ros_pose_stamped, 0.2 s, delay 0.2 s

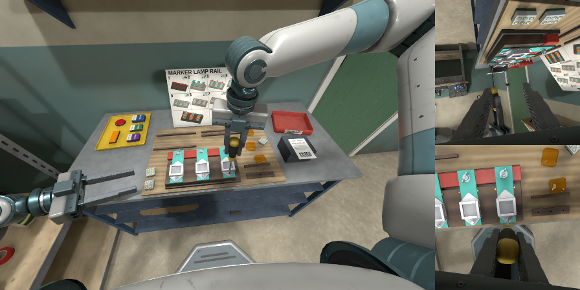R 416 -89 211, 1 2 -100, -24 -97 -2, 29. L 374 239 155, 33 -91 -26, 94 34 -1, 54. Base. Camera 130 -7 573, 65 -7 -75, -11 -99 0
right_pose: {position: {x: 0.4162, y: -0.0892, z: 0.2114}, orientation: {x: -0.993, y: 0.120, z: -0.005, w: 0.011}}
right_gripper: {position: 0.0289}
left_pose: {position: {x: 0.3736, y: 0.2390, z: 0.1550}, orientation: {x: 0.453, y: 0.652, z: -0.350, w: 0.497}}
left_gripper: {position: 0.0543}
base: {forward: 0.0000, left: 0.0000, turn_left: 0.000}

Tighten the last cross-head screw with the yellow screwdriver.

right_pose: {position: {x: 0.4163, y: -0.0895, z: 0.2117}, orientation: {x: -0.994, y: 0.105, z: -0.003, w: 0.011}}
right_gripper: {position: 0.0205}
left_pose: {position: {x: 0.3735, y: 0.2386, z: 0.1553}, orientation: {x: 0.454, y: 0.652, z: -0.350, w: 0.497}}
